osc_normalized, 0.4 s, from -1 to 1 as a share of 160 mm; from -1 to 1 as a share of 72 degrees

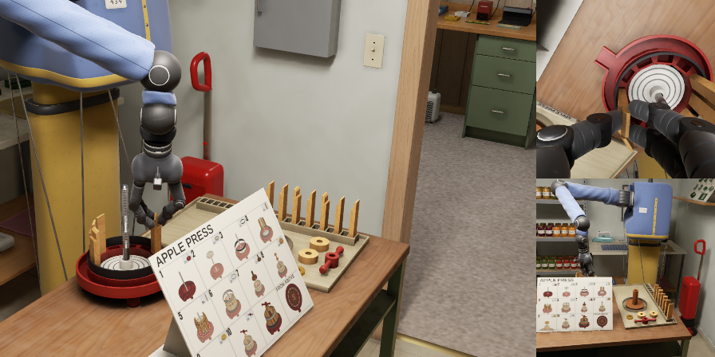R 708 -408 192, -17 12 -98, -71 -70 4, 3, tips 0 -13 176, 15 12 178, -15 12 178. Camera 1909 -1496 948, -58 72 -37, 77 64 5

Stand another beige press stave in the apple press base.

[0.012, -0.008, -0.028, -0.006, -0.014, -0.008, 1.00, 0.000, 0.000, 0.000, 0.000, 0.000, 0.000, 0.000, 0.000, 0.000]
